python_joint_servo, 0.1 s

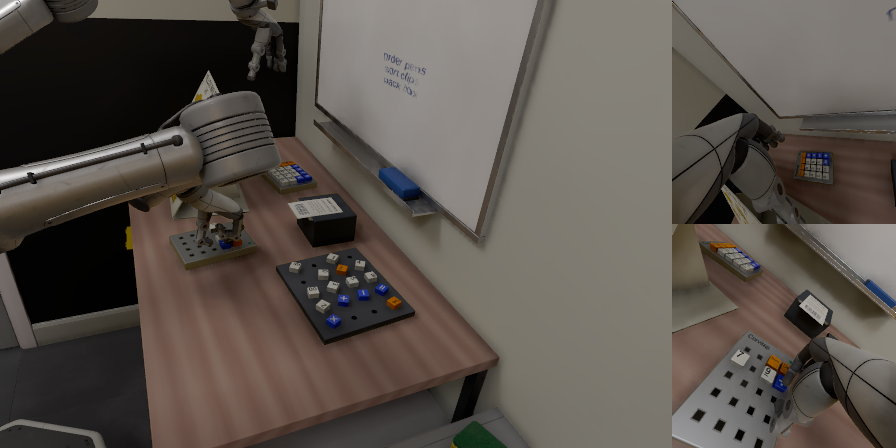R joints 100 38 -106 122 57 -72 125, 573 -8 797, -10 3 -99, 98 -17 -11, 11, tips 16 30 123, 19 67 122, 7 47 80, -10 43 71. L joints 116 41 -96 47 -91 81 -122, 798 162 1113, 0 0 -100, -87 -49 0, 104, tips 9 10 133, 25 -112 135, 6 -113 135, -11 -113 131. Torso joints 569. Base. Camera 214 -817 1379, 56 65 -51, 79 -61 8
right.servo_j([1.739, 0.663, -1.856, 2.137, 0.990, -1.257, 2.181])
right.gripper.move(0.011)
right.move_thumb(0.016, 0.030, 0.123)
right.move_index(0.019, 0.067, 0.122)
right.move_middle(0.007, 0.047, 0.080)
right.move_ring(-0.010, 0.043, 0.071)
left.servo_j([2.016, 0.713, -1.667, 0.817, -1.594, 1.421, -2.138])
left.gripper.move(0.104)
left.move_thumb(0.009, 0.010, 0.133)
left.move_index(0.025, -0.112, 0.135)
left.move_middle(0.006, -0.113, 0.135)
left.move_ring(-0.011, -0.113, 0.131)
torso.move(0.569)
base.move(0.000, 0.000, 0.000)

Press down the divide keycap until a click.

right.servo_j([1.751, 0.741, -1.856, 2.147, 0.986, -1.189, 2.035])
right.gripper.move(0.016)
right.move_index(0.016, 0.079, 0.128)
right.move_ring(-0.010, 0.044, 0.071)
left.servo_j([2.019, 0.713, -1.667, 0.817, -1.594, 1.423, -2.137])
